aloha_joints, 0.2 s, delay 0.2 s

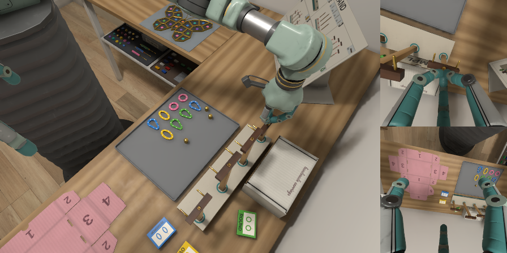R joints 106 10 -84 92 -116 122 132, 452 22 436, 0 0 -100, 0 100 0, 142, tips 0 -82 147, 71 41 147, -71 41 147. L joints 55 48 -37 50 94 -114 6, 543 545 150, 0 0 -100, -92 38 0, 0, tips 0 6 147, 6 -4 148, -7 -4 147. Torso joints 495. Base. Camera 742 191 690, -46 23 -86, 50 87 -3
[0.961, 0.829, -0.650, 0.876, 1.635, -1.985, 0.103, 0.00, 0.000, 0.006, 0.147, 0.006, -0.004, 0.148, -0.007, -0.004, 0.147, 1.854, 0.171, -1.459, 1.603, -2.019, 2.127, 2.307, 1.00, 0.000, -0.082, 0.147, 0.071, 0.041, 0.147, -0.071, 0.041, 0.147, 0.495, 0.000, 0.000, 0.000]

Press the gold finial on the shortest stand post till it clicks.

[0.937, 0.823, -0.649, 0.865, 1.616, -1.947, 0.079, 0.00, 0.000, -0.002, 0.144, -0.003, 0.002, 0.143, 0.002, 0.002, 0.142, 1.854, 0.164, -1.462, 1.591, -2.019, 2.126, 2.301, 1.00, 0.000, -0.082, 0.147, 0.071, 0.041, 0.147, -0.071, 0.041, 0.147, 0.495, 0.000, 0.000, 0.000]
